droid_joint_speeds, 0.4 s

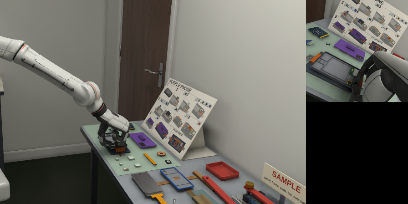R joints 28 5 117 24 31 -43, 590 -187 811, 3 13 -99, 97 -26 0, 2, tips 25 49 155, 26 81 157, 9 63 91, -15 60 81, -31 59 74. Torso joints 308. Base. Camera -102 -1286 1395, 61 75 -28, 79 -61 8

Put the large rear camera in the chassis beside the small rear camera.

[0.00, 0.00, 0.00, 0.00, 0.00, 0.00, 0.96, 0.000, -0.014, 0.004, -0.001, 0.015, 0.004, 0.000, 0.000, 0.000, 0.000, 0.000, 0.000, 0.000, 0.000, 0.000, 0.000, 0.000, 0.000, 0.000]
